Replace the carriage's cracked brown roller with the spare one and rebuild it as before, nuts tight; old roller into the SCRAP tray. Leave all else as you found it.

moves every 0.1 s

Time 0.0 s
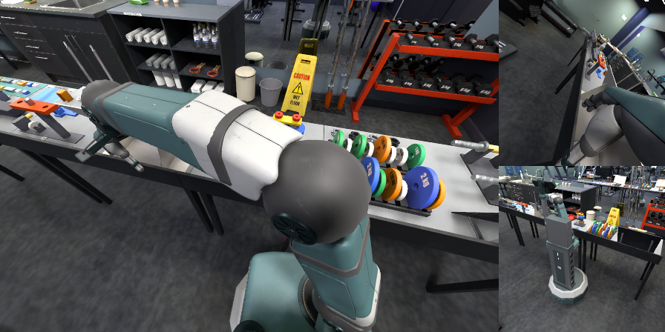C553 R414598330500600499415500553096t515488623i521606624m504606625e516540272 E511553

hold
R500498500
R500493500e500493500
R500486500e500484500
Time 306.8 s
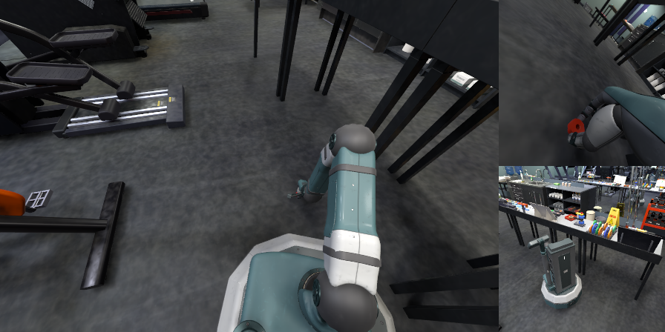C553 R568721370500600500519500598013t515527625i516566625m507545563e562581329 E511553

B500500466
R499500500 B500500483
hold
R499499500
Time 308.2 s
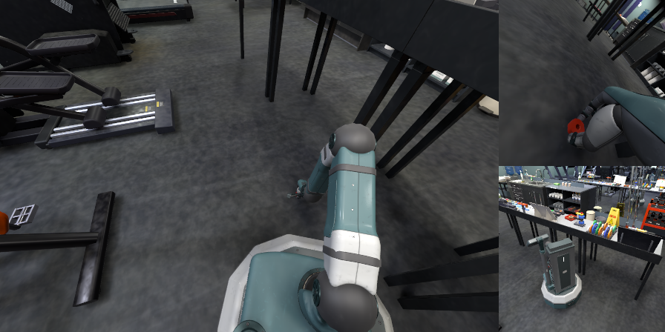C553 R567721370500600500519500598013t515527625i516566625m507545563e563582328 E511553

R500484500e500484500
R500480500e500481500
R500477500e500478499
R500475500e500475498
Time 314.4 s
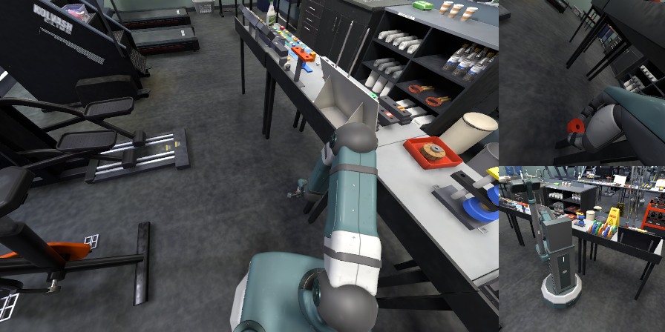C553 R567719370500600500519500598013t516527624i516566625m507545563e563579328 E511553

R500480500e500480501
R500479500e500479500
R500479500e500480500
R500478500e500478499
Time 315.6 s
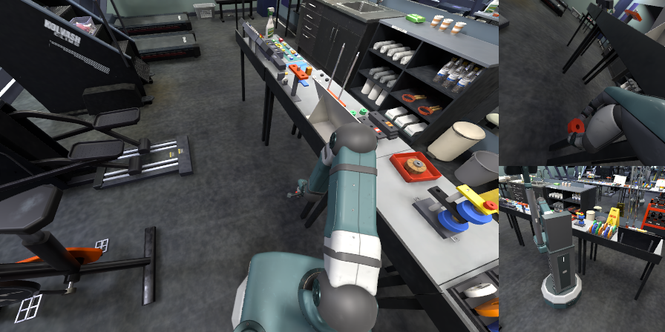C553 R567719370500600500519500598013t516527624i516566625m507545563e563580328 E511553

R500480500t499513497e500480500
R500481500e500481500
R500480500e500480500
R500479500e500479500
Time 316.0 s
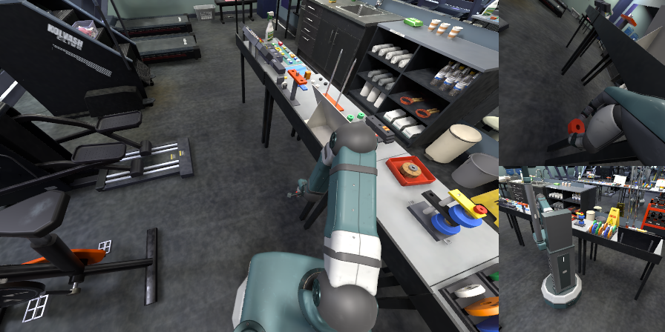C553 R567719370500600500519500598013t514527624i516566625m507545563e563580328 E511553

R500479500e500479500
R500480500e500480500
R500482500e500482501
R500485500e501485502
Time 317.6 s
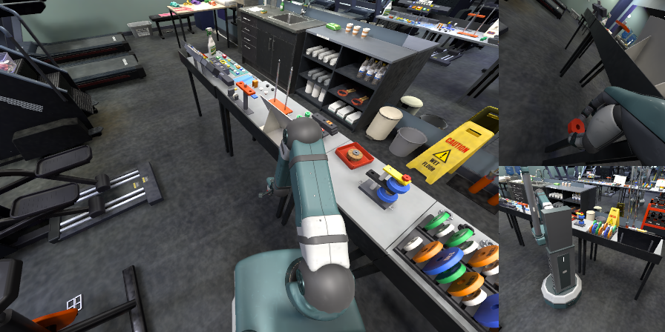C551 R518722384500600500486500599013t515528624i516566625m507545563e528582343 E492551

E354485
E362486
E383488
E415491
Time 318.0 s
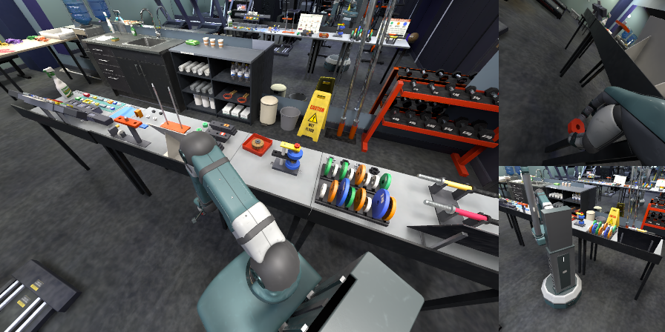C547 R428723366500600500433500574013t515528624i516566625m507545563e460583338 E458547

E451495
hold
hold
hold
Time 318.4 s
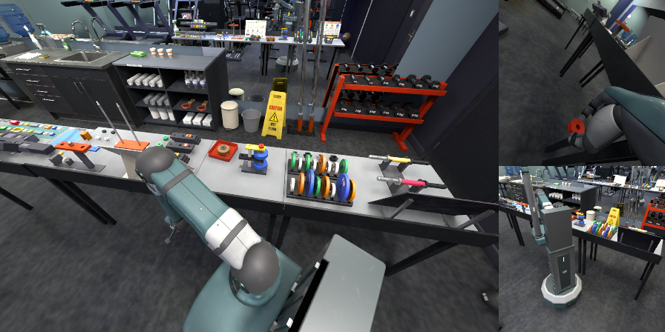C546 R406723352500600500421500562013t515528624i516566625m507545563e442583330 E448546

hold
hold
hold
R502493501
R505485502500501500500
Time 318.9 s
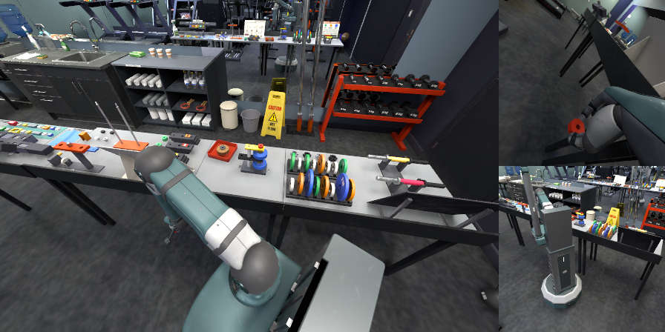C546 R407721352500600500421500562013t515528624i516566625m507545563e442582329 E448546

R509475504500502500500
R512467505500503500500
R514458507500503500500
R516452508500504500500
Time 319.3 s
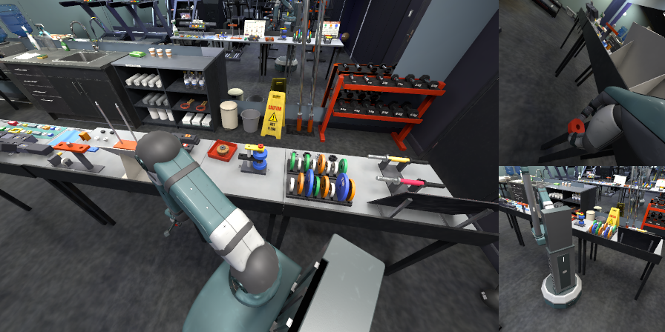C546 R412706355500600500424500565013t515528624i516566625m507545563e449570327 E448546

R518450510500505500500
R520452512500505500500
R523455515500506499500
R527458519500508499500
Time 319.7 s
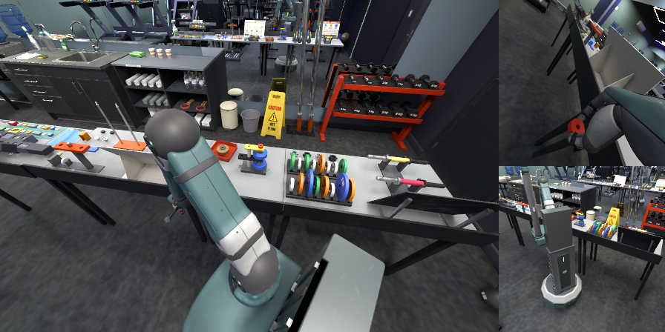C546 R421686360500600500430500571013t515528624i516566625m507545563e464553320 E448546

R530462523500510500500
R532466527500511500500
R535471531500511499500
R537476534500512499500
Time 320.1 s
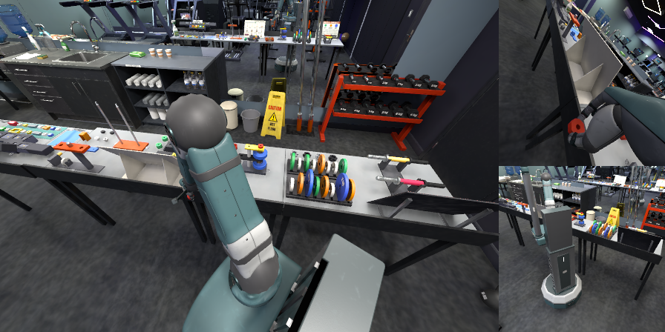C546 R434672371500600500442500581013t515528624i516566625m507545563e478544315 E448546

R537479536500512499500
R538480536500512500500
R539481536500512500500
R539481536500512500500
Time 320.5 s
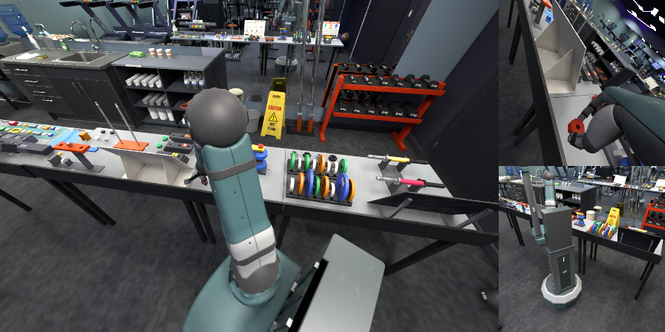C546 R449664386500600500458500591013t515528624i516566625m507545563e487541314 E448546

R539483537500511499500
R539484539500511499500
R538487540501511500500
R537490541501510500500
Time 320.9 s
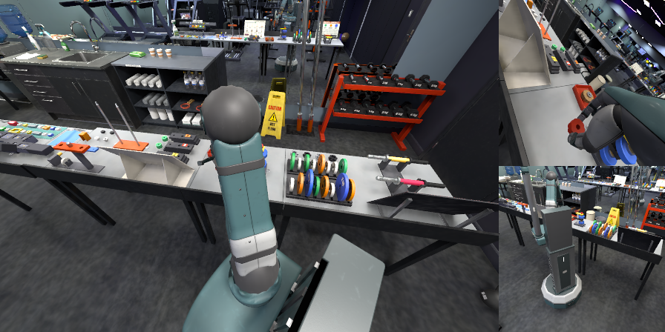C546 R464657402499600500473500596013t515528624i516566625m507545563e493541316 E448546

R536494542500509499500
R535497543500509499500
R532500543501508500500
R531502543501507500500
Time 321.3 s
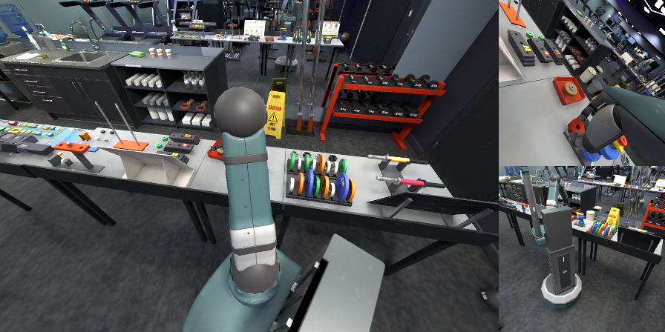C546 R478656420500600500485500599013t515528624i516566625m507545563e496545325 E448546

R530503542500507500500
R529503541500506500500
R528503541501505500500
R528503540501505500500t502513497
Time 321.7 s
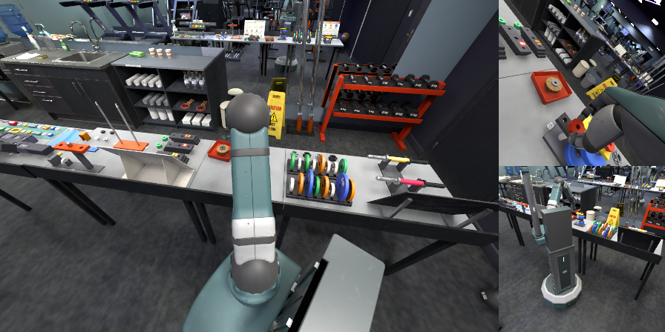C546 R490658438500600499494501600013t515528624i516566625m507545563e499553336 E448546

R527503537501505500500
R523502533501504500500
R518501525501503500500
R512501517
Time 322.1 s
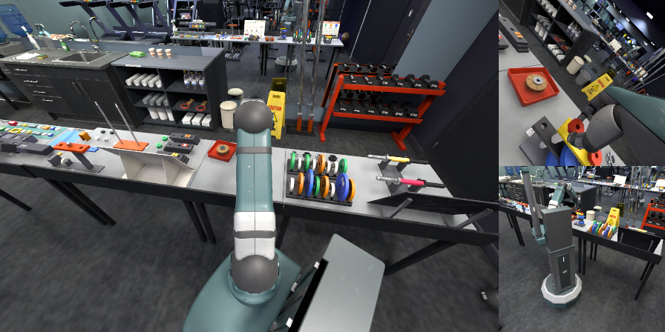C546 R498659450500600499500501600013t516527624i516566625m507545563e503561345 E448546

R507500508501501500500
hold
R500500500
R500500500
hold
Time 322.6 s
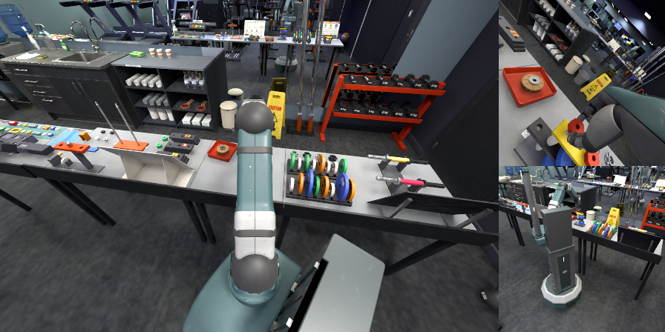C546 R499659452500600500500500600013t516527624i516566625m507545563e503562346 E448546

R500502500
R500504500
R499505500
R500505500
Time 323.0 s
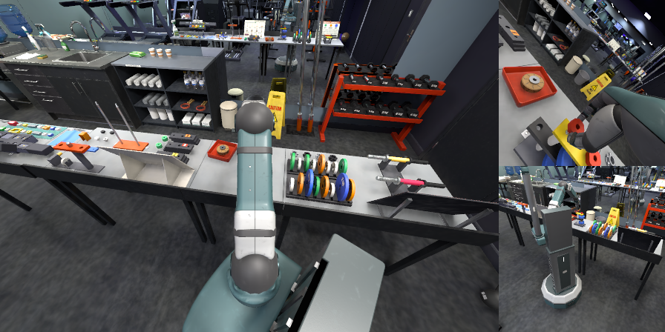C546 R499660452500600500500500600013t516527624i516566625m507545563e503563347 E448546

R500505500
R500505500
R500506500
R500506500
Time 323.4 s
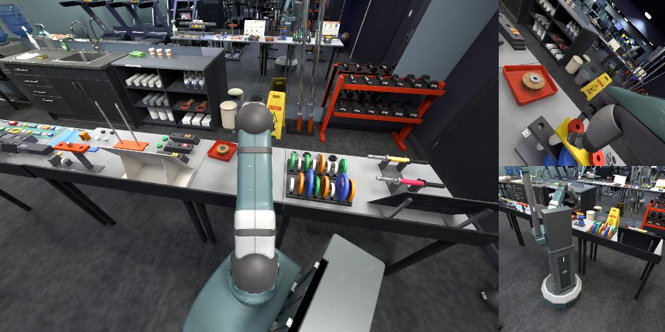C546 R499662452500600500500500600013t516527624i516566625m507545563e503564348 E448546

R500505500
R500504500
hold
hold
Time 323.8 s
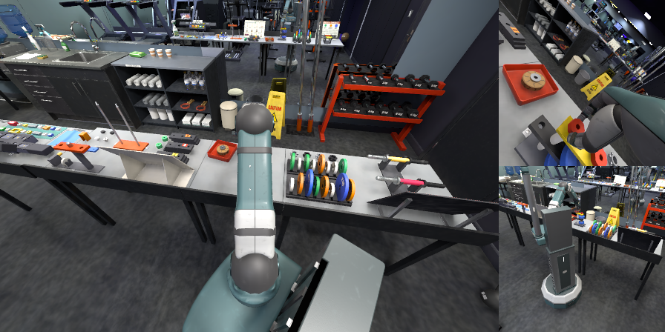C546 R499664452500600500500500600013t516527624i516566625m507545563e503565348 E448546

R500503500500505503500
R501503500500509507500
R501502500500512508500
R501502500501512509500
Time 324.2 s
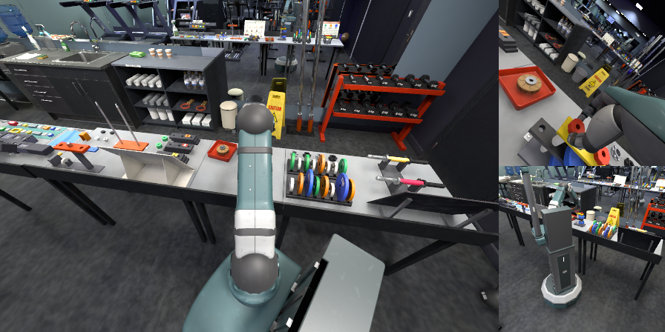C546 R499664452492600501511500599013t515527624i516566625m507545563e504564348 E448546

R501503500501512509500
R501503499501511508500
R501503500501507505500
hold
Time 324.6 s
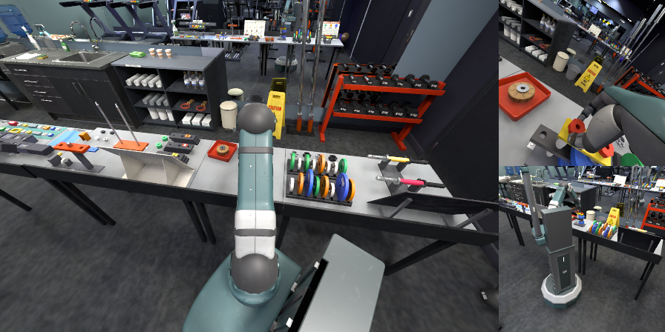C546 R500664452482598505525500597013t515527624i516566625m507545563e504564348 E448546

R500502500
hold
hold
R500499500
R500496500
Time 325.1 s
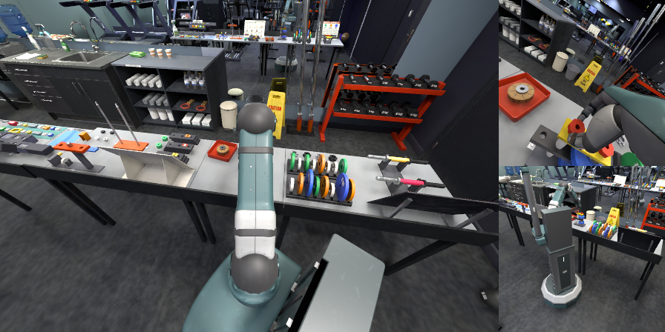C546 R500663452482598505525500597013t515527625i516566625m507545563e504564347 E448546

R500496500
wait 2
R500499500t501507498i501493498
R500501500t500501500i500499500
Rt500498500i500502500
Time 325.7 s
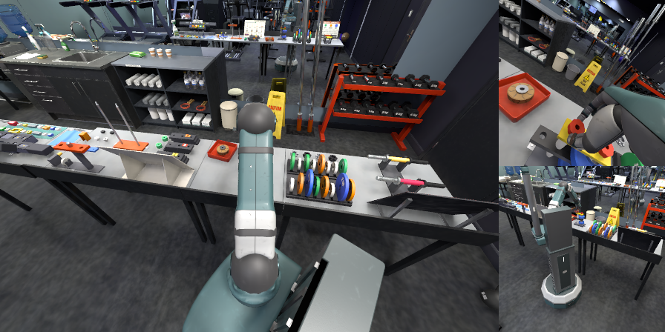C546 R500663452482598505526500597015t515526625i516567625m507545563e504563347 E448546

Rt500496500i500504500
Rt500490500i500510500m500499503
R499499500i500508500m500500506
R499492499t500495500m500499507
